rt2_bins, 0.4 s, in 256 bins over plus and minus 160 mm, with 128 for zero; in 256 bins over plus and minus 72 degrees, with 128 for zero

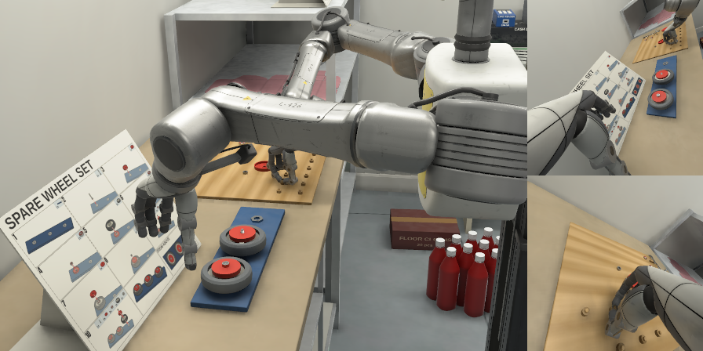R 466 -256 15, 2 -1 -100, 82 -58 2, 1, tips 18 38 122, 20 62 123, 7 48 68, -11 46 60. L 501 443 231, 0 0 -100, -71 70 0, 104, tips 9 10 133, 25 -112 135, 6 -113 135, -11 -113 131. Base. Camera 186 1227 708, 20 -89 -41, -98 -20 -4

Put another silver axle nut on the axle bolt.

0 129 142 140 128 128 131 255 128 128 128 128 128 128 128 128 128 128 128 128 128 128 128 128 128 128 0 128 128 128 128 128 128 128 128 128 128 128 128 128 128 128
